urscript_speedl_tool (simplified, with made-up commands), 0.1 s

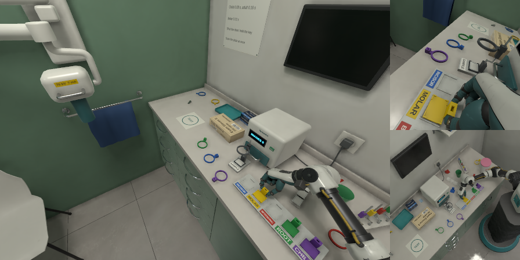R 303 625 353, -28 95 -15, -51 -2 86, 10, tips 15 30 125, 16 64 125, 6 45 62, -10 43 56, -22 42 51. Base. Camera 669, 0 64 77, 100 0 0

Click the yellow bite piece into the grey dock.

speedl(in_tool([0.010, 0.002, -0.021, 0.00, 0.00, 0.00]), a=5)
rq_move(255)
set_thumb([0.000, 0.000, 0.000])
set_index([0.000, 0.000, 0.000])
set_middle([0.000, 0.000, 0.000])
set_ring([0.000, 0.000, 0.000])
set_little([0.000, 0.000, 0.000])
set_base([0.000, 0.000, 0.00])
